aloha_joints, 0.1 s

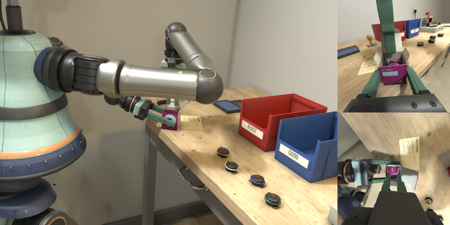R joints 77 82 -57 121 99 -108 34, 329 -363 95, 1 -1 -100, 11 -99 1, 16. L joints 89 -23 -119 75 147 18 135, 331 -372 27, 13 -96 -26, -99 -13 -1, 55. Torso joints 307. Camera -696 -694 480, 88 29 -37, 34 -94 6
[1.549, -0.405, -2.077, 1.313, 2.568, 0.322, 2.348, 0.69, 1.341, 1.427, -0.991, 2.117, 1.720, -1.889, 0.590, 0.20, 0.307]

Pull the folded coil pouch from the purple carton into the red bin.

[1.550, -0.406, -2.078, 1.312, 2.570, 0.321, 2.347, 0.65, 1.321, 1.440, -1.001, 2.123, 1.706, -1.857, 0.580, 0.20, 0.307]
